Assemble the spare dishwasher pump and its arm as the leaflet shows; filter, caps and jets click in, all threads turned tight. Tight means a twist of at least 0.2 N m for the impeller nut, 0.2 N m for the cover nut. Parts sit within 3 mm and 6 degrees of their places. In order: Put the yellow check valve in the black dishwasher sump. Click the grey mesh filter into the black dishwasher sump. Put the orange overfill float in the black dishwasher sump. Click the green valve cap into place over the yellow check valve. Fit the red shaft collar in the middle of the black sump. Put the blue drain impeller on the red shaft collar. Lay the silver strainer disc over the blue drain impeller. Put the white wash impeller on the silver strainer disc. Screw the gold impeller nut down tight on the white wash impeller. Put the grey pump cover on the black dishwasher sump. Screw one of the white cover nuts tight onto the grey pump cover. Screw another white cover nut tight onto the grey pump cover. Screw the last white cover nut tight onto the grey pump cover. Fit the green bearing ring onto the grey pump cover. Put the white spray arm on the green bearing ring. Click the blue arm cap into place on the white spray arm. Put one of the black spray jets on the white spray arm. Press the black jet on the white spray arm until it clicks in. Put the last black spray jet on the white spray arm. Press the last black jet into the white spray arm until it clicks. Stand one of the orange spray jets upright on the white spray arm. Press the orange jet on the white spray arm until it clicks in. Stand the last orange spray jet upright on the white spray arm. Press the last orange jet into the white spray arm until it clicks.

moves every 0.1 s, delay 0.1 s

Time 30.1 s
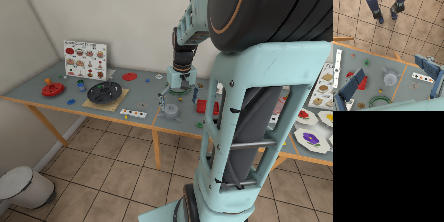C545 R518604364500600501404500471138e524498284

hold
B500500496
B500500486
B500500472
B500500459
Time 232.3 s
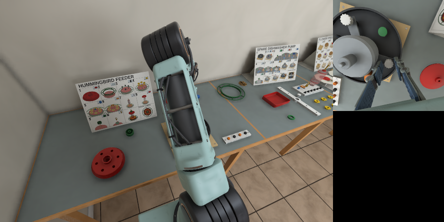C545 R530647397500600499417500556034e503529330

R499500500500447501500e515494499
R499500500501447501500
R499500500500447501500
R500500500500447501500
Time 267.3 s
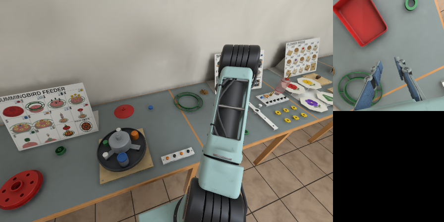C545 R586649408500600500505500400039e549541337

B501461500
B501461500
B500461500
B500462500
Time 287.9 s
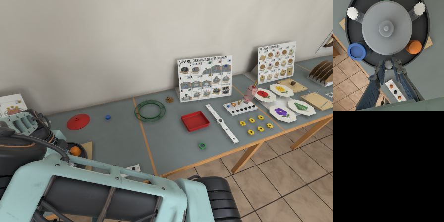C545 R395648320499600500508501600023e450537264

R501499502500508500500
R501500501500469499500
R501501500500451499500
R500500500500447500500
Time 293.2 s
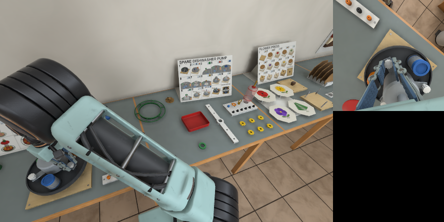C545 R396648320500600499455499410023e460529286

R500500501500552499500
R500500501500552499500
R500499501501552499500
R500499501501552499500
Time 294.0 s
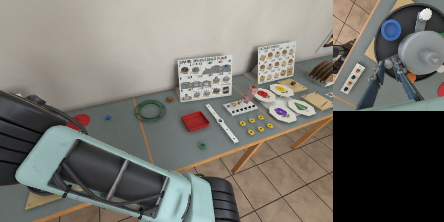C545 R396648320498600499411499545023e454532274

R500499502501553498500
R500499502500552498500
R500499502500552499500
R500499502500552499500
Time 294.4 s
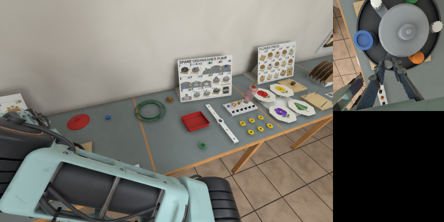C545 R396648320499600499469500595023e451535267

R500499502500552499500e492512484
R500499502500545499510
R500499502501509500500
R500499501500469500500
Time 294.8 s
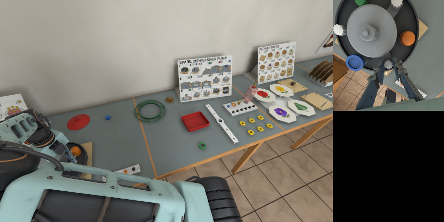C545 R395648320499600500534501594029e448539261

R501501499500451500500
R500500500500448500500
R501500500500448500500
R500500500500448500500
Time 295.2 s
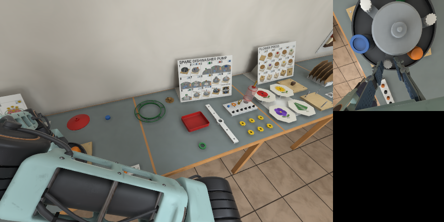C545 R395648320499600500465500594033e451536266

R501500500500448500500
R500500500499448500500e506494513
R500500500499448500500
R500500499500449500500
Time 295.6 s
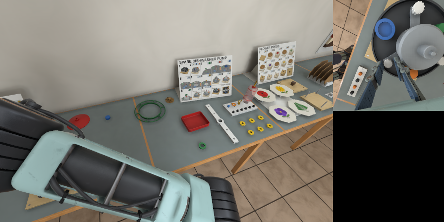C545 R395648320500600499409500541033e453533272

R500500499500448501500
R499500499499447501500
R500500500499448500500
R500499500500448500500
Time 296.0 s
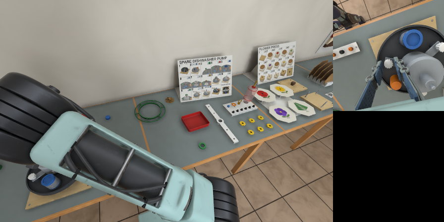C545 R395648320499600499407499464033e456530279

R500500500500447500500e505498512
R500500500500448500500
R500501500499449500500
R500500500499447500500
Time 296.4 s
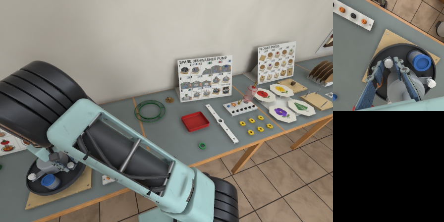C545 R395648320500600500460500408033e459529284

R500500500500447501500
R500500500500448501500
R501500500500449500500e505500512
R500500500499449500500
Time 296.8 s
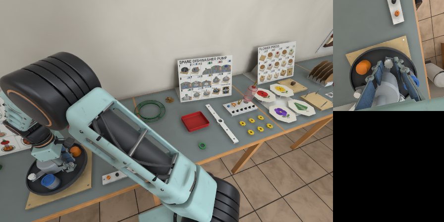C545 R395648320500600500537500407033e462529291

R500500499499448500500
R500500500500448501500
R500500500500448501500
R500500500500449500500
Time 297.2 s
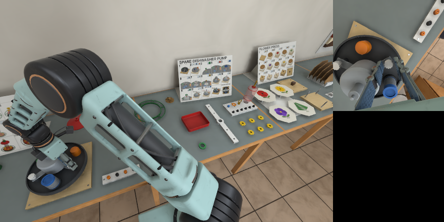C545 R395648320500600500592500461033e465529297

R499500500499448500500e505504513
R499500500499452500500
R500500500500471501500
R501500500500489501500
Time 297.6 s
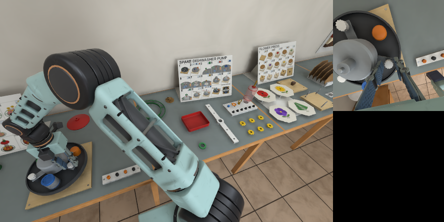C545 R395647320500600500595500532033e467530303

hold
R500500500500501500467
hold
hold
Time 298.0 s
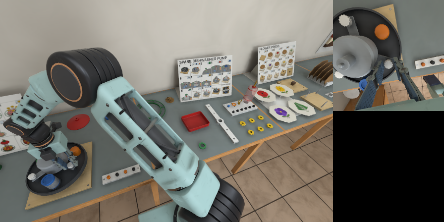C545 R396648320499600500594501535025e468530304

hold
hold
hold
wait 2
R500500500500522500500
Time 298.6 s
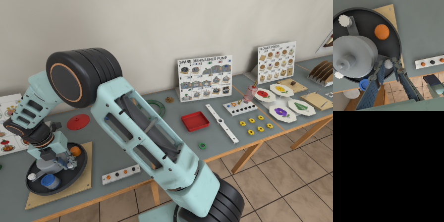C545 R396648320499600500594500535023e468530304

R500500500500543499500
R500500500500551499500
R500500500500553499500
R500500500500553499500
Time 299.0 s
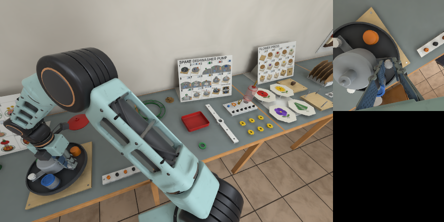C545 R396648320499600500599501485023e466529300

R500500500500552499500
R500500500500552499500
R500500500500552499500
R500500500500552499500e491501482
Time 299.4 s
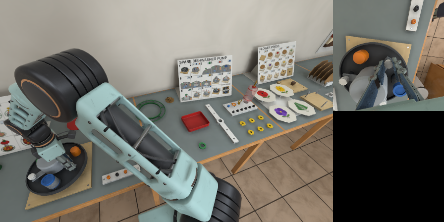C545 R396648320499600500558500419023e464528294

R500499501500553498500
R500499501500551498500
R500499501500551499500
R500499501501552500500
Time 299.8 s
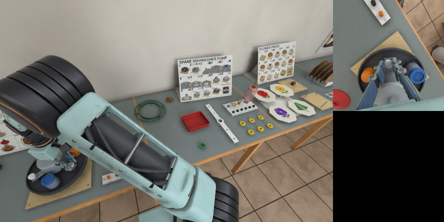C545 R396648320500600499484499401023e460529287

R500499501501552500500
R500499501501553499500
R500499501501553499500
R500499501501552499500
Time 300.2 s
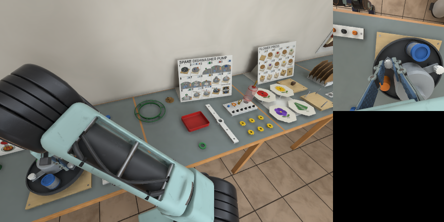C545 R396648320500600499418499442023e458530282

R500499502501551499500e492505482
R500499502501552499500
R500499502501552499500
R500499502501552499500
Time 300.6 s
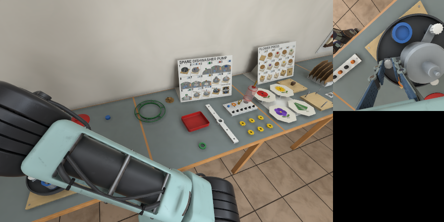C545 R396648320499600499402499517023e455531275

R500499502501551499500
R500499502501551499500
R500499502500551499500
R500499502500551499500e493511484
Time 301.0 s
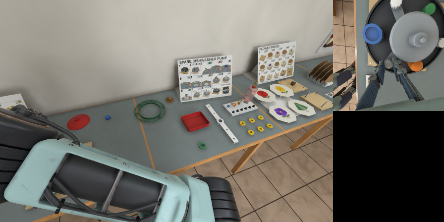C545 R395648320499600499443500582023e452534269

R500499502500553499500
R500498502501553499500
R500498502501544499510
R500498502501507500500
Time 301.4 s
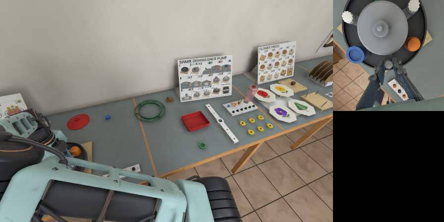C545 R396648320499600499518501598023e449538262

R500498502501468500500
R501499500500448500500
R501501499500445500500
R501501499500444500500e505493513
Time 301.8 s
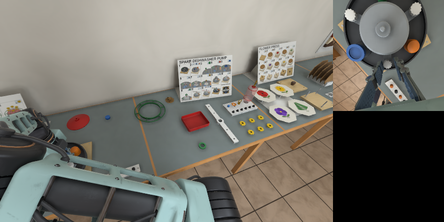C545 R395647320499600500491500600033e450536265

R500500500500445500500
R500500500500446500500
R500500500500444500500
R501500500499445500500
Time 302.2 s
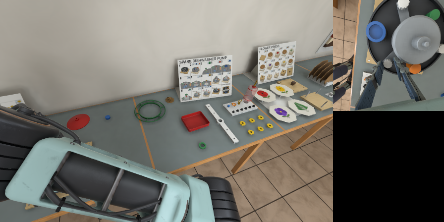C545 R395647320499600500420499560033e453533271

R500500499499446500500
R500500500500445500500
R500500500500445500500e505496512
R500500500499445500500
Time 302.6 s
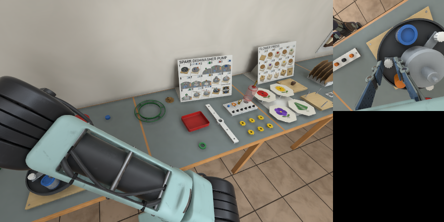C545 R396647320500600500402500481033e456530278

R500500499499445500500
R500500500500446501500
R500500500500445501500
R500500500499446500500
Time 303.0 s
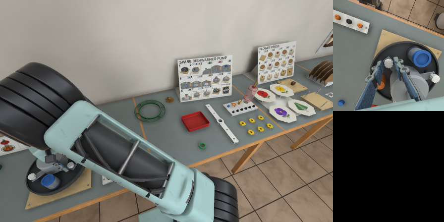C545 R396648320500600500448500414033e459529284

R500500500499445500500
R500500500500445500500e506499512
R500500500500445501500
R500500499500445501500
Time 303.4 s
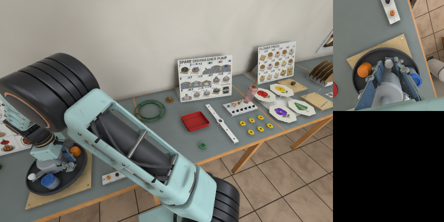C545 R395648320500600500528500404033e462529291

R500500500500446500500
R500499500500446500500
R500500500499445500500
R500500500499445500500e506503514
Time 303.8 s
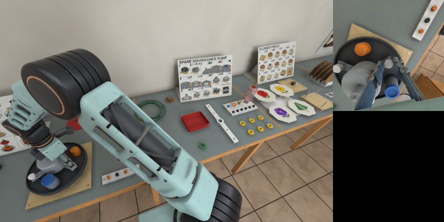C545 R395647320500600501590500456033e465529298

R499500500499446501500
R500500499500445501500
R501501500500448500500
R500500500500469500500
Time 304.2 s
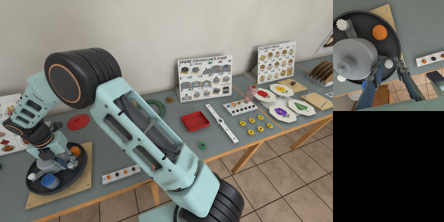C545 R396647320499600500593500538033e468530304

hold
hold
R500500500500501500467
hold
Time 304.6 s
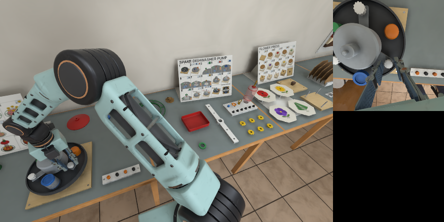C545 R395647320500600500579500561033e469531307

hold
hold
hold
hold
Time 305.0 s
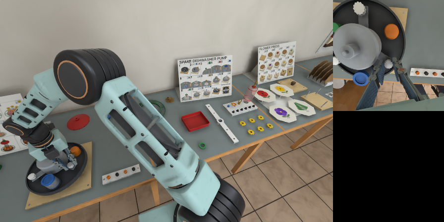C545 R395647320500600500579500561024e469531306

hold
hold
R500500500500522500500
R500500500500543500500
R500500500500551500500
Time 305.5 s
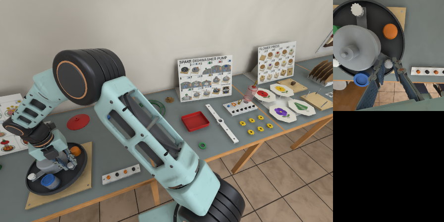C545 R395647320500600500586500550023e468531305

R500500500500552500500
R500500500500552499500e492497482
R500500500500552499500
R500500500500552499500
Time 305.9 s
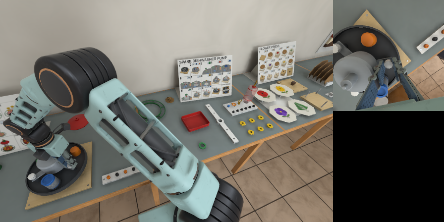C545 R395647320499600500597501475023e466529299

R500500500500551499500
R499500500500553499500
R499500500500552498500
R499500500500551499500
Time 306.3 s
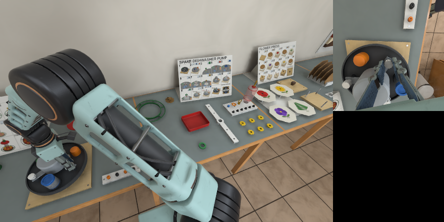C545 R396647320499600500550500413023e463528293

R499500501500552499500
R499500501500553500500
R499500501500552500500
R499500501500552500500e493502483
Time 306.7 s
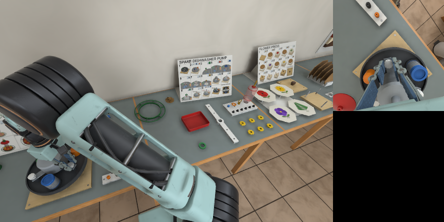C545 R396647320500600499474499404023e460529287

R499500501501552500500
R499500501501551499500
R500500502501553499500
R500500502501551499500
